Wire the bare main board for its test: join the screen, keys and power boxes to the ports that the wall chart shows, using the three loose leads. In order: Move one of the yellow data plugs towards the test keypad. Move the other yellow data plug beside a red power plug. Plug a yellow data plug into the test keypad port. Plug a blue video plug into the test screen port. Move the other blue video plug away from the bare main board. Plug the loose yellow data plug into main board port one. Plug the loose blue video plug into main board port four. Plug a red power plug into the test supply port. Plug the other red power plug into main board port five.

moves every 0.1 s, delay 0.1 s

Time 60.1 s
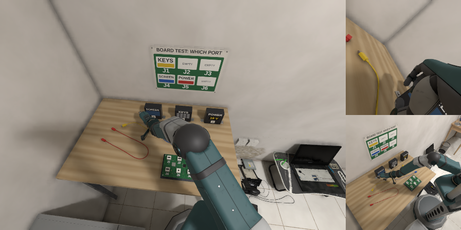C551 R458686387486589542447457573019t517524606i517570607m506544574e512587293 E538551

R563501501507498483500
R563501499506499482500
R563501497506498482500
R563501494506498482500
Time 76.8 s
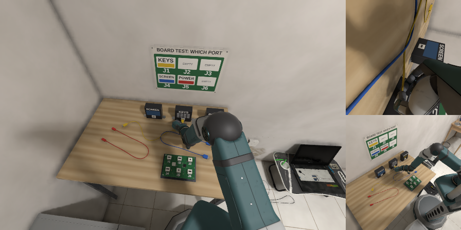C551 R515692387539553575410503544000t518537606i519551607m507544568e532581299 E538551

hold
R505500505
R504500506
R503500508
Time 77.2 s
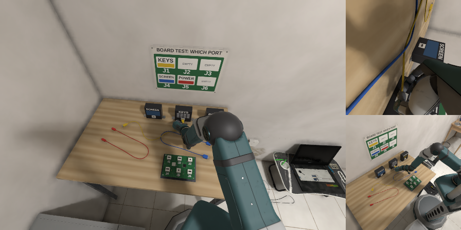C551 R516692386539553575411504544000t518536606i520551606m507544568e532580299 E538551

R502499509
R502499510
hold
R503500507500501501500
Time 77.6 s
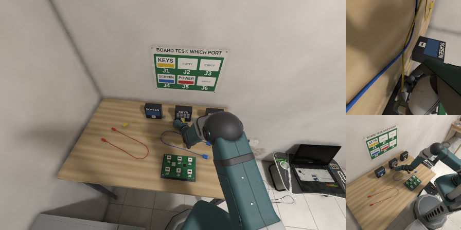C551 R516692388540553575411504545000t518535607i520550606m507544568e532581299 E538551

R503500507
hold
R502500507
R502500507
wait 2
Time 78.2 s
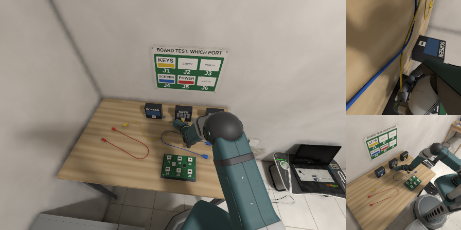C551 R517692388540553575411503545000t518536607i520549604m507544568e532581299 E538551

R502500504t499503499i499501502
R502500502t499498500i498509503m500500502
R501500500t499492500i497516504m500501503
R501500499t499490501i497518503m500501504
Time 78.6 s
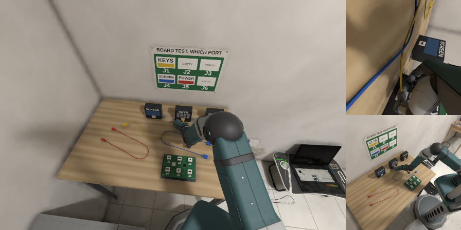C551 R517692388540553575411503545000t517535606i520551604m507544569e532581299 E538551

R500500500t500491502i497518504m500500502
Rt500496500i498515503m500500502
R500496500500500500500i499507502m500499502
R500491496i500499500
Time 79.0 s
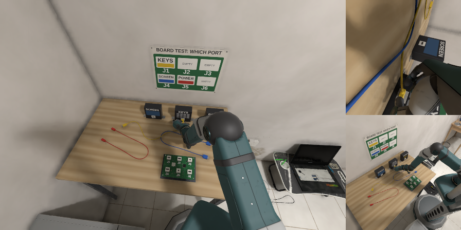C551 R517692387540553575411503545018t517526607i517572608m507544573e532581298 E538551

R499485493500499500500
R499483492i501497500
R499484493i500498500
R500488495
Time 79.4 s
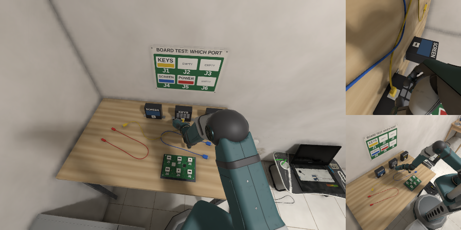C551 R516685384539553575411503545016t517525607i517569608m507544574e532576296 E538551

R500494498
hold
hold
R510500496497505505500t499496500i499505500
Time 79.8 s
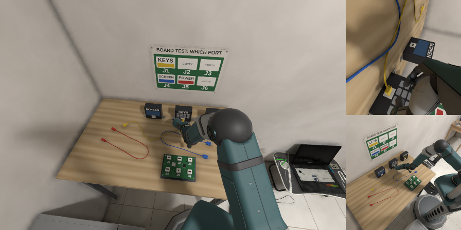C551 R516683384539553575410503544016t517525607i517568608m507544574e533573294 E538551

R520500491492510511500
R531500485488517518500
R539501481486523523500
R542501479486526525500t500499500
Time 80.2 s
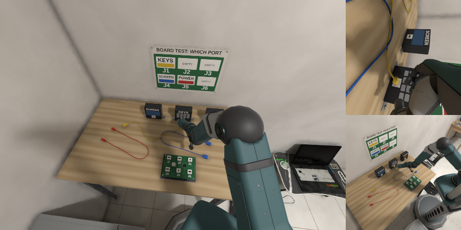C551 R526684378539570560421492561022t516522607i516573608m507544574e537569292 E538551

R541502478486527525500
R539502476487528525500
R538501475488529524500
R537501475488530523500
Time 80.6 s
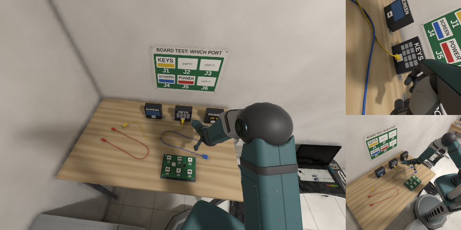C551 R542686367526592530457483589022t516521607i516573608m507544574e545563289 E538551

R536502474489530523500
R534502473490531522500
R532501473491531521500
R526501478493525516500
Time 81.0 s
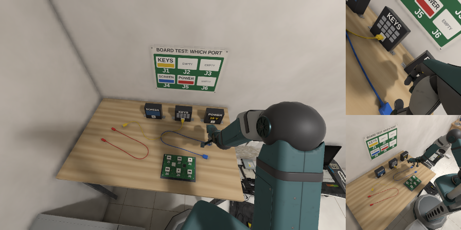C551 R555687354501600509506491599022t516521607i516573608m507544574e553558284 E538551

R518501484495518511500
R510501491497510506500
R505500497
hold
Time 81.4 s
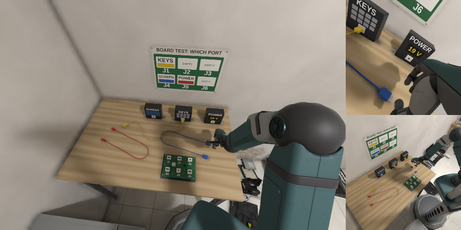C551 R560687348487599504529499596022t516521607i516573608m507544574e558555282 E538551

R501500500
R500501500
R495505501500500501500
R490510503501500502500
R486515504501500502500
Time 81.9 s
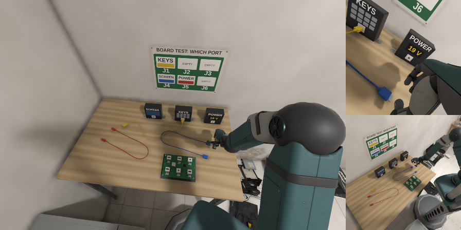C551 R559688348487599504529500596022t516521607i516573608m507544574e558556282 E538551

R485517504501500502500
R489516502500500502500
R494513501
R497511501
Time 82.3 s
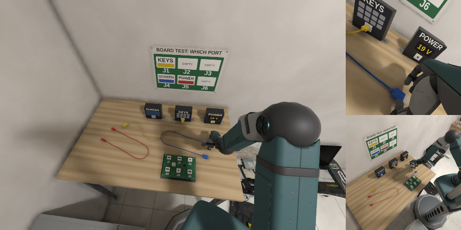C551 R554694350484599505529500596022t516521607i516573608m507544574e556561288 E538551

R499509500t501505500i501495500
hold
R500501500i501495500
Ri500495500
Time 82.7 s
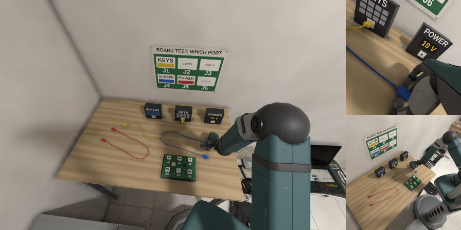C551 R553698350483598505529500596019t517523607i517571608m507544574e555564290 E538551

Rt500501500i501495500
Rt500502500i501495500
Rt500503500i501495500
Rt500504500i500495500
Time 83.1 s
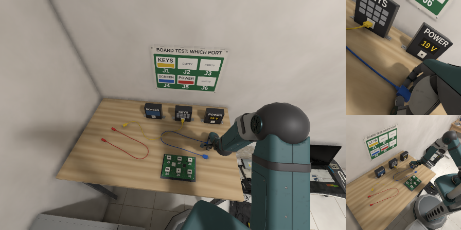C551 R553698350483598505529500596012t517527607i518564608m507544574e555564290 E538551

Rt500500499i500499499
Ri500499499m500500499
R500500499500499499500
R501500500500496497500t500501500m500500498
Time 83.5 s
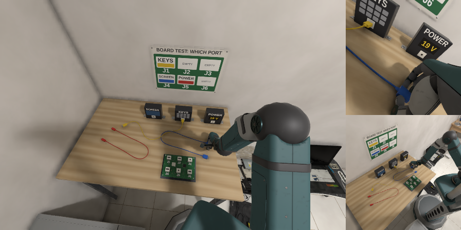C551 R553698350483598505529500596010t517528606i518562608m507544574e555564290 E538551

R503500500499492493500
R505500500498486489500
R506499501498482486500
R507499501499481485500
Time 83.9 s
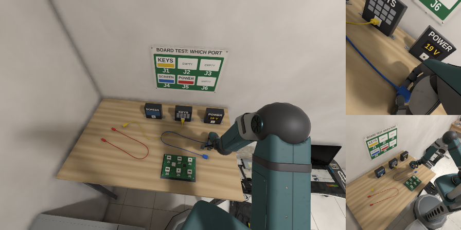C551 R555699350493600502517499599010t517528607i518561608m507544572e555564290 E538551

R507500501500480484500
R506500502501480484500
R506500502502481484500
R505500502504481484500
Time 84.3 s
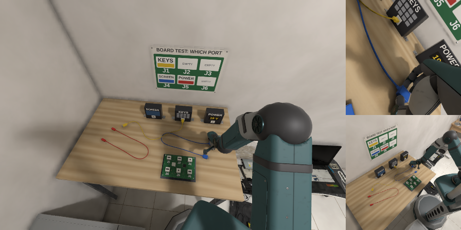C551 R558698351516599503487499599010t517528607i518561608m507544572e556564290 E538551

R505500502505481484500
R505500502506482484500
R505500503507483484500
R505500502509484483500
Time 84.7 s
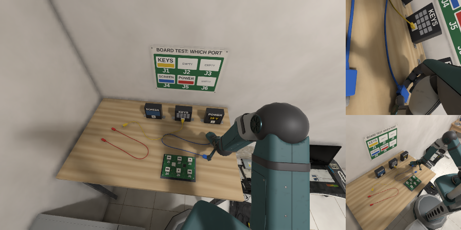C551 R561698352536592517460499591010t517528607i518561608m507544572e556565291 E538551

R504500502511485483500
R504501502512486483500
R503501502513488483500
R502500502511491486500
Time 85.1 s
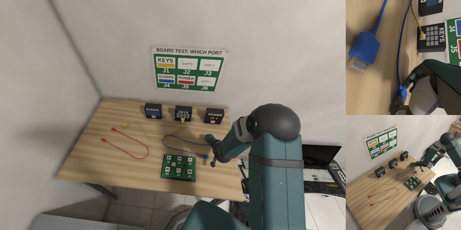C551 R564697354552576539440500580010t517528607i518562608m507544572e555569294 E538551

R502501502508494490500
R501500501505497494500
R501500500502499498500
hold
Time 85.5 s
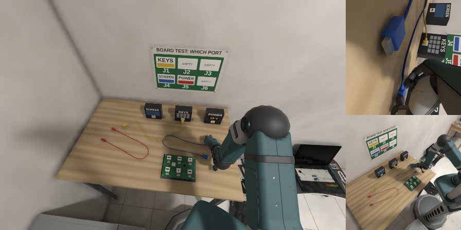C551 R565697355558562554432500573010t517528607i518562608m507544572e555574297 E538551

hold
hold
hold
Ri500499500
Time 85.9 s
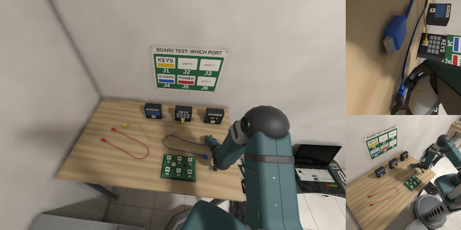C551 R565697355558561554432500573010t517528607i518562608m507544572e555574297 E538551

Rt500499500i500501500
Rt500497501i500503500
Rt500496501i500504500
hold
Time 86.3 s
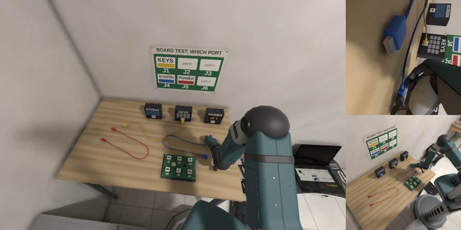C551 R565697355558561554432500573011t517527607i518563608m507544572e555574297 E538551

Rt500498500
Rt500499499
hold
R499499499t500500499i500502499
